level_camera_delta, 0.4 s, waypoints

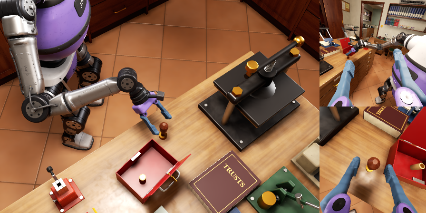R 46 1074 577, 57 72 -40, -57 0 -82, 64. L 38 787 1103, -46 7 -89, -82 -43 39, 100. Camera 1161, 3 86 52, 100 -4 0

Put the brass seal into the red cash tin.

R510512494500500500500 L500500500
